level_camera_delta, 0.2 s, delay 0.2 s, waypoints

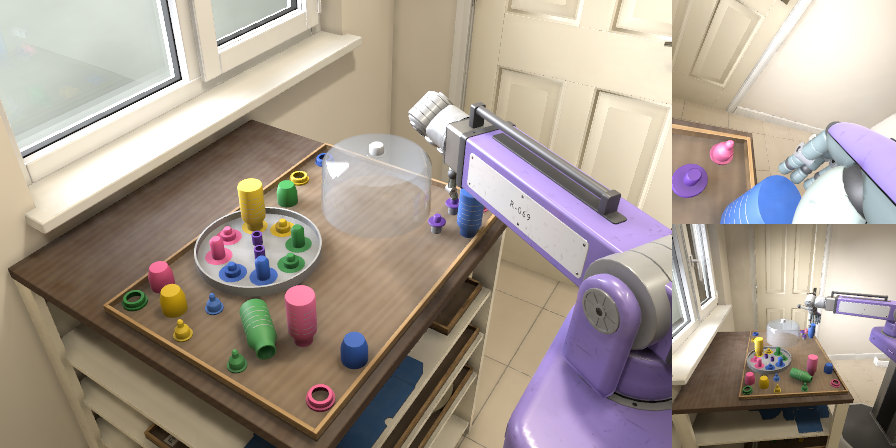R 260 737 1073, 1 100 0, 94 -1 33, 63, tips 15 8 122, 21 87 123, 4 87 123, -12 87 120, -28 88 105. Base. Camera 856, -2 61 79, 100 3 0

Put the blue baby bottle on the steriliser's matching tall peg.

R500517500500499500499t500500500i500500500m500500500r500499500l500500500 B500500500
